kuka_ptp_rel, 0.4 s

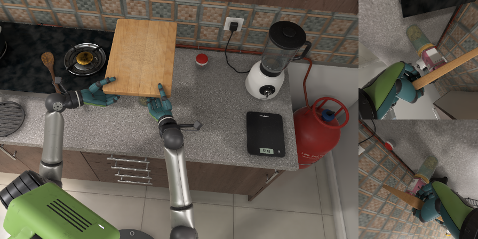R joints 41 -12 -43 85 33 -44 173, 592 270 307, 48 78 41, 18 37 -91, 22, tips 15 30 122, 22 66 125, 4 68 125, -12 67 121, -28 64 109. L joints 2 19 41 123 71 -74 148, 498 408 305, 85 -32 42, -38 19 91, 22, tips 16 -31 122, 21 -67 125, 4 -69 125, -12 -67 121, -28 -64 109. Camera 155 -176 1232, 37 29 -88, 68 -74 4

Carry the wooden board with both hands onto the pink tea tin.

R: PTP_REL {A1 0.24, A2 0.15, A3 -0.08, A4 -0.28, A5 0.92, A6 0.22, A7 -0.51}
R: GRIP(26.6)
R: SET_thumb({thumb_x -1.8, thumb_y -16.9, thumb_z 4.6})
R: SET_index({index_x 2.5, index_y 16.0, index_z 4.7})
R: SET_middle({middle_x -0.1, middle_y 12.0, middle_z 3.9})
R: SET_ring({ring_x -0.1, ring_y 6.9, ring_z 1.2})
R: SET_little({little_x -0.1, little_y 3.6, little_z 0.0})
L: PTP_REL {A1 0.04, A2 -0.02, A3 0.02, A4 -0.06, A5 -0.01, A6 -0.04, A7 -0.04}
L: GRIP(27.4)
L: SET_thumb({thumb_x -1.7, thumb_y 15.5, thumb_z 4.0})
L: SET_index({index_x 0.5, index_y -15.3, index_z 3.8})
L: SET_middle({middle_x -0.1, middle_y -13.0, middle_z 3.7})
L: SET_ring({ring_x -0.4, ring_y -6.9, ring_z 1.4})
L: SET_little({little_x 0.0, little_y -3.6, little_z 0.0})
